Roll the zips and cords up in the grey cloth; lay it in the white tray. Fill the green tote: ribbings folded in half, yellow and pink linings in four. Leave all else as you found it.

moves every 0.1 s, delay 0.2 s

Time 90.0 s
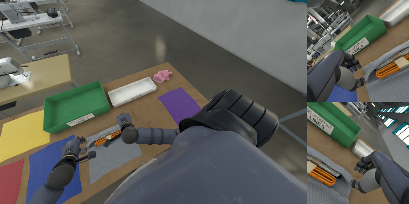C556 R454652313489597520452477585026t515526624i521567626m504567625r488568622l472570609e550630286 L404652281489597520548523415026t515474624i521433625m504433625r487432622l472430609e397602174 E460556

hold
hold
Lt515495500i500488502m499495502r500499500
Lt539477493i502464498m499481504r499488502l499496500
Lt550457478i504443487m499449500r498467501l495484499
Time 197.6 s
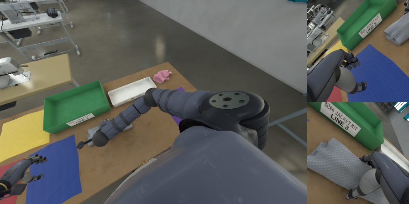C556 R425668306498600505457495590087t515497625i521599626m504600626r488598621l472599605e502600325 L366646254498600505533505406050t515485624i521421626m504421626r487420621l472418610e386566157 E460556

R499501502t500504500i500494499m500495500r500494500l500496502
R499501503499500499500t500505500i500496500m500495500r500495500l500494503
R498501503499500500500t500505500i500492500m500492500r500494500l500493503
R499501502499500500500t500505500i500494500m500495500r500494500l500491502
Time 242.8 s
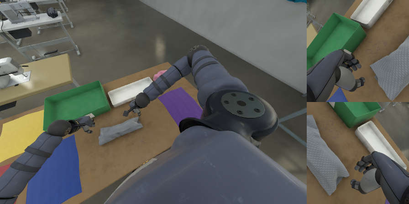C556 R471656331515598484435522573028t515526624i521568625m504570625r488569622l473571609e547565353 L410655309505598480525479405026t515473624i521432625m504432625r487431621l473430610e389597217 E460556

R495523499497503498500t500501500i500501500m500499500e486510498 L513525509496497499500
R498520500t500505499i500498500m500498500 L506523504498499500500
R500516499t499493502i500503501 L502519500e504504502
R501511499t499495501 L501514499i500500499
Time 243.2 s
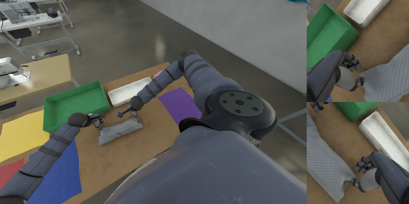C556 R469664331517596480439526574022t516531623i521567625m504569625r488569622l473571609e540570352 L415664313508596475529474408026t515473624i521432626m504432625r487431621l473430610e395602225 E460556

R501506500 L500507499
R500502500
hold
hold
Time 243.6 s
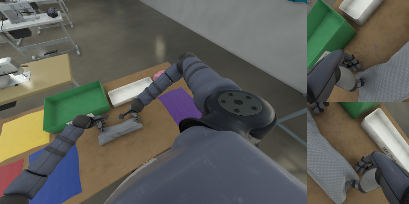C556 R470668331517597480439526574027t515526624i521568625m504568625r488569622l473571609e540572352 L415668312507597475529474408027t515474624i521432625m504432625r487431621l473430610e396602225 E460556

R497500498502500501500 L500502499502500500500
R495501497503500502500t500503500i500497500m500497500r500497500l500497500 L500503499504500501500t500497500i500503500m500503500r500503500l500503500
R497502496502500502500t501505499m500499500r500494500l500494500 L500503498t500496500i500501500m500501500r500506500l500505500
R499501497t500503500i500497500m500498500r500497500l500497500 L501501498t500498500i500502500m500503500r500503500l500503500
R501501497t500501500i500499500m499500500r500495500l500495500 L502500497t500497500i500504500m500504500r500504500l500503500
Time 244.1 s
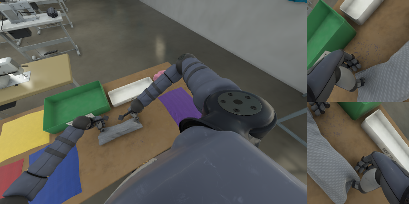C556 R468668330514597482438523575023t515528624i521566625m504566625r488566622l473568609e539573351 L415669312507597478529477407023t515472624i521434625m504434625r487434621l472432610e396603223 E460556

R502500498t500505499i500497499m500499500 L501500497t500497500m500505500r500505500l500505500
R502500498t500502500i500497500m500497500 L501500497i500504500m500505500
R502500498t500503500i500496500m500496500r500495500l500496500 L501500497t500497500i500504500m500505500r500505500l500506500
R502500497t500502501i500497501m500496501r500495500l500496500 L501500497t500497500i500504500m500505500r500505500l500506500
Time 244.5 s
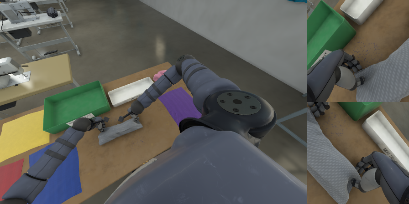C556 R469668329514597482438523575018t515531624i521564625m504566625r488562622l473564609e539574351 L415669311507597478529477407017t515469624i521437625m504438625r487439621l472437610e395603222 E460556

R502500497i500495500m500496500r500495500l500496500 Lt499497500i500504500m500505500r500505500l500506500
Rt500504500i500495500m500495500r500495500l500496500 L500500499t499497500i500504500m500505500r500505500l500506499
Rt500505500i500494500m500494500r500495500l500496500 L500499499t500496500i500504500m500505500r500505500l500506499
Rt500505500i500494500m500495500r500495500l500496500 Lt500496500i500505500m500506500r500505500l500506500
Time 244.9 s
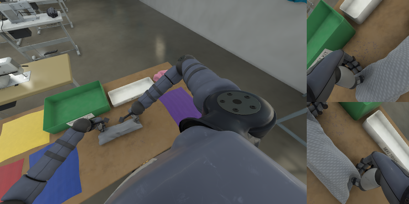C556 R469668328514597482438523575011t515534625i521559626m504561626r488556622l473559609e539574351 L416669310507597478529477407008t515466624i521442625m504444626r487445622l472444610e395604222 E460556

Rt500505500i500494500m500495500r500494500l500495500 Lt500496500i500505500m500506500r500505500
Rt500505500i500493499m500494500r500495500l500495500 Lt500496500i500505500m500506499r500505500l501503500
Rt500505500i500493499m500495500l500495500 Lt500495500i500505499m500504499
Rt500507499m500494499l500496500 Lt500494500i500506499
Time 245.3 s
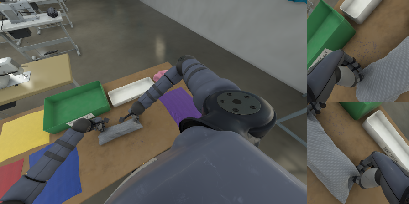C556 R469668328514597482438523575000t515538625i521553626m504554626r487550622l472554609e540574351 L416669310507597478529477407000t515462624i521447626m504450626r487450622l472450610e395603221 E460556

Rt500507498m500498499 Lt500493500
Rt501516495i499491497m500496498r500499500 Lt500492498i499504499m500504499
Rt502523491i499488495m500494497 L500501500t501484494i499509497m501506498
Rt503526490i498486495 Lt502476490i498513495m501508496
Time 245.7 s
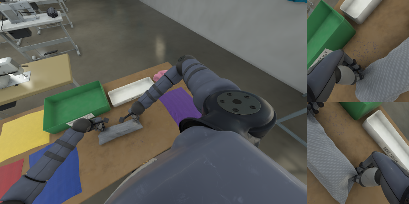C556 R469668328514597482438523575000t515537626i521551626m504551626r488547622l472549609e539574351 L416669310507597478529477407000t515462626i522449626m504451626r487453622l473451609e395603222 E460556

Rm501494497 Lt503475490i499514495
hold
hold
hold
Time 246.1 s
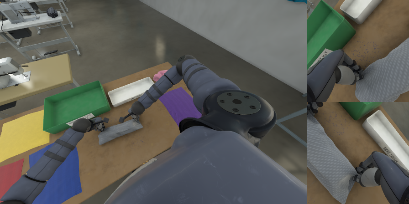C556 R469668328514597482438523575000t514539625i519552626m504549625r488547622l472549609e539574351 L416669310507597478529477407000t515461625i524450626m504453626r487453622l473451609e395603222 E460556

hold
hold
hold
hold
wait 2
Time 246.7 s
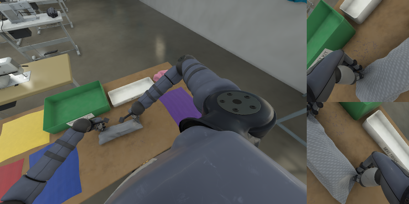C556 R469668328514597482438523575000t514539625i519552626m504549625r488547622l472549609e539574351 L416669310507597478529477407000t516460625i525450626m504453626r487453622l473451609e395604222 E460556

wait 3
R500498500 L500497499
R499495500501501501500 L499495499501499500500
R499492500502501501500 L499491499502499501500
R500489500502501501500 L500489498502498501500
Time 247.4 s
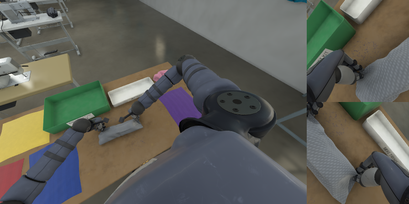C556 R469667328514598483438522576000t514539625i519552626m504549625r488547622l472549609e540574351 L416668310507598479530478407000t516460625i525449626m504453626r487453622l473451609e395603221 E460556

R499486501502502502500 L501486497503498501500
R499485501502503502500e502493502 L501485496503498501500
R499484500503502502500e501493502 L500483496503498501500
R499483500503502502500e501493502 L500483496503498501500
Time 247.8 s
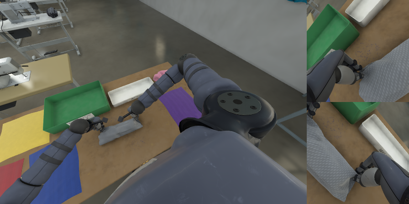C556 R469662328511598485440518578000t514539625i519552626m504549625r488547622l472549609e541572352 L416662309506598483532482407000t516460625i525449626m504453626r487453622l473451609e393603218 E460556

R499483500502502502500 L500483495502498501500
R498484501502502501500 L500483495502498501500
R498485501502502501500 L500484496502498501500
R498487500 L500487496502498500500
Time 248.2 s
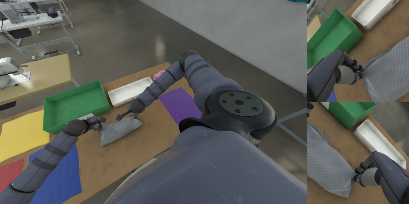C556 R468655329508599489442514580000t514539625i519552626m504549625r488547622l472549609e542569353 L416655307505599487535486407000t516460625i525449626m504453626r487453622l473451609e391601216 E460556

R499488500501501501500 L499489496502499500500
R499490500501501501500 L500491496
R499493500501501501500 L500493497500499500500
R499495500 L500494498500499500500
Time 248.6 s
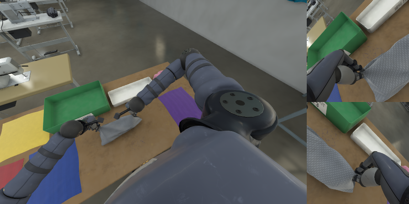C556 R467650329506599491443511582000t514539625i519552626m504549625r488547622l472549609e542568353 L415650306504599490537489408000t516460625i525449626m504453626r487453622l473451609e390600213 E460556

Rt504525490
hold
hold
hold
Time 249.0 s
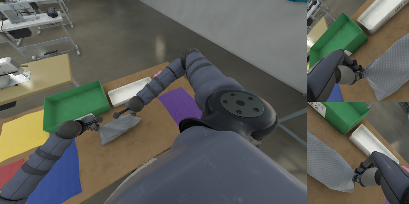C556 R467648329506599491444511582000t514539625i519552626m504549625r488547622l472549609e542567353 L415649305504599490538489408000t516460625i525449626m504453626r487453622l473451609e390600213 E460556

hold
R499500503501501500500
R497501506501502501500
R496504509502502501500
R497507510502502501500
R501512504502502501500e497504499
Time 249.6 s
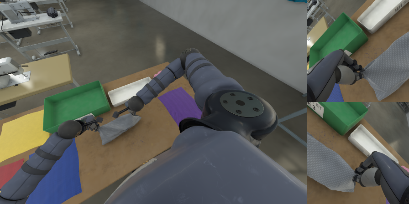C556 R466649331505600493445509583000t514539625i519552626m504549625r488547622l472549609e542568353 L415649305504599490538489408000t516460625i525449626m504453626r487453622l473451609e390600213 E460556

R505517496
R507519490
R508518488
R509517487
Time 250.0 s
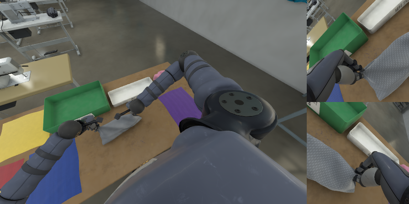C556 R467656331504600494447507584000t514539625i519552626m504549625r488547622l472549609e541571352 L415649305504599490538489408000t516460625i525449626m504453626r487453622l473451609e390600213 E460556

R510517487
R509516487
R508513488
R507510490
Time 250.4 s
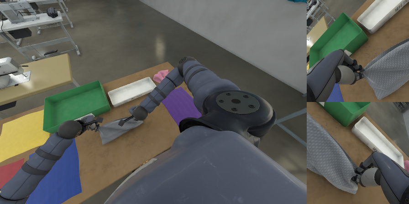C556 R471664325504600494447507584000t514539625i519552626m504549625r488547622l472549609e541577350 L415649305504599490538489408000t516460625i525449626m504453626r487453622l473451609e390600213 E460556

R506508491e498505498
R504506493
R503504495t504524490
R502503497t503516494i501492497m500500499r500505500l499504501
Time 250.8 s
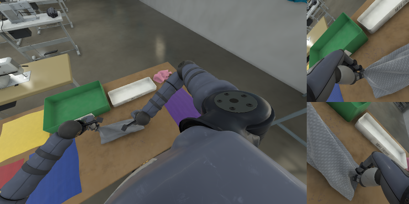C556 R473667321504600494447507584000t514539625i519552626m504549625r488547622l472549609e541580349 L415649305504599490538489408000t516460625i525449626m504453626r487453622l473451609e390600213 E460556

R501501499t502500498i502506501m500510500r500512500l499510501
Rt501490499i501514501m500516501r499516501l499517500
Rt501488499i500516500m500514500r500516500l500513500
Rt501488500i500514499m500509500l501507499
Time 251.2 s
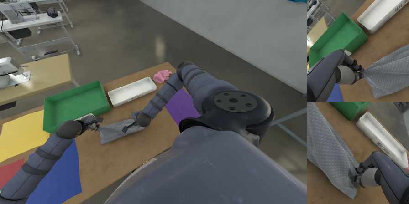C556 R474667321504600494447507584003t515538624i521555627m504557625r487557622l471558610e541581349 L415649305504599490538489408000t516460625i525449626m504453626r487453622l473451609e390600213 E460556

Rt500495500i500506498l501505500
hold
Ri500499500l500503500
hold
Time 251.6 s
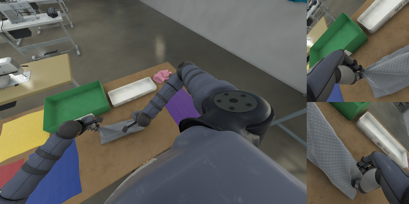C556 R474667321504600494447507584025t515527624i521567625m504566625r487567622l472568610e541581349 L415649305504599490538489408000t516460625i525449626m504453626r487453622l473451609e390600213 E460556

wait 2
R500499500t500497500i500503500m500503500r500503500l500503500
R500495501
R501490503t500496500i500504500m500504500r500504500l500504500
R501485505t500491500i500508500m500508500r500508500l500509500
